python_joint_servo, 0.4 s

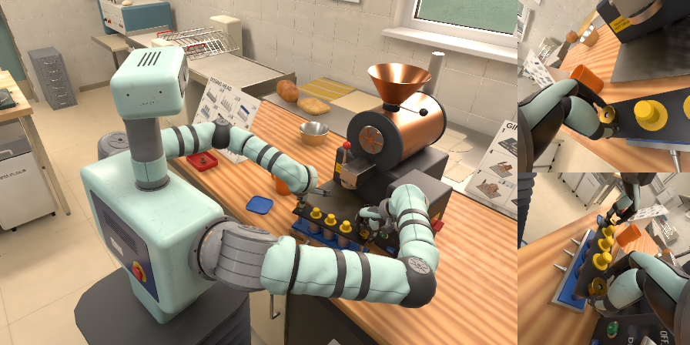R joints 57 62 -56 82 133 -76 -40, 506 -250 124, 0 0 -100, 15 99 0, 15, tips 13 19 104, 13 59 105, 5 36 62. L joints 87 13 -84 81 100 -126 171, 478 -31 124, 0 0 -100, -75 -66 0, 16, tips 13 -19 104, 13 -59 105, 5 -37 62. Torso joints 346. Base. Camera -247 -559 870, 58 58 -57, 70 -71 -1
right.servo_j([0.995, 1.086, -0.980, 1.425, 2.325, -1.320, -0.693])
right.gripper.move(0.015)
right.move_thumb(0.013, 0.019, 0.104)
right.move_index(0.013, 0.059, 0.105)
right.move_middle(0.005, 0.036, 0.062)
left.servo_j([1.514, 0.234, -1.457, 1.415, 1.746, -2.204, 2.988])
left.gripper.move(0.016)
left.move_thumb(0.013, -0.019, 0.104)
left.move_index(0.013, -0.059, 0.105)
left.move_middle(0.005, -0.037, 0.062)
torso.move(0.346)
base.move(0.000, 0.000, 0.000)

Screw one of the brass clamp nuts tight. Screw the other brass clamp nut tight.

right.servo_j([0.976, 1.151, -1.004, 1.551, 2.159, -1.125, -0.477])
right.gripper.move(0.000)
right.move_thumb(0.014, 0.038, 0.099)
right.move_index(0.015, 0.041, 0.100)
right.move_middle(0.005, 0.036, 0.057)
left.servo_j([1.458, 0.298, -1.419, 1.529, 1.576, -2.114, 2.758])
left.gripper.move(0.000)
left.move_thumb(0.015, -0.038, 0.099)
left.move_index(0.015, -0.041, 0.100)
left.move_middle(0.005, -0.037, 0.056)
